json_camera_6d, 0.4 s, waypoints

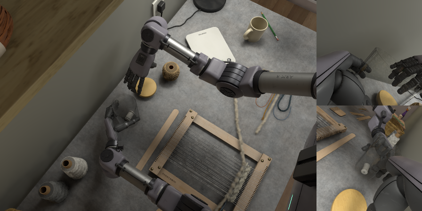R -52 -107 1018, -1 36 93, -52 80 -32, 96, tips 15 -25 117, 27 113 121, 5 113 121, -17 112 119, -41 107 100. L -127 23 988, 58 -62 53, 80 55 -22, 92, tips 15 10 124, 25 -99 126, 5 -96 127, -15 -95 123, -38 -94 107. Base. Camera 1009, 0 -37 -93
{"right": {"position": [-0.052, -0.107, 1.018], "rotation": [0.856, 0.485, -0.180, -0.517, 0.796, -0.315], "gripper": 0.096, "thumb": [0.015, -0.025, 0.117], "index": [0.027, 0.113, 0.121], "middle": [0.005, 0.113, 0.121], "ring": [-0.017, 0.112, 0.119], "little": [-0.041, 0.107, 0.100]}, "left": {"position": [-0.127, 0.023, 0.988], "rotation": [0.156, -0.549, -0.821, 0.803, 0.555, -0.219], "gripper": 0.092, "thumb": [0.015, 0.010, 0.124], "index": [0.025, -0.099, 0.126], "middle": [0.005, -0.096, 0.127], "ring": [-0.015, -0.095, 0.123], "little": [-0.038, -0.094, 0.107]}, "base": [0.000, 0.000, 0.000]}

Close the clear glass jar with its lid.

{"right": {"position": [-0.051, -0.089, 1.067], "rotation": [0.836, 0.506, -0.211, -0.548, 0.779, -0.305], "gripper": 0.096, "thumb": [0.015, -0.019, 0.120], "index": [0.027, 0.110, 0.122], "middle": [0.005, 0.112, 0.123], "ring": [-0.017, 0.112, 0.119], "little": [-0.041, 0.108, 0.100]}, "left": {"position": [-0.126, 0.024, 0.991], "rotation": [0.153, -0.550, -0.821, 0.803, 0.554, -0.221], "gripper": 0.077, "thumb": [0.012, -0.016, 0.128], "index": [0.032, -0.090, 0.128], "middle": [0.004, -0.083, 0.126], "ring": [-0.019, -0.089, 0.124], "little": [-0.038, -0.094, 0.107]}, "base": [0.000, 0.000, 0.000]}
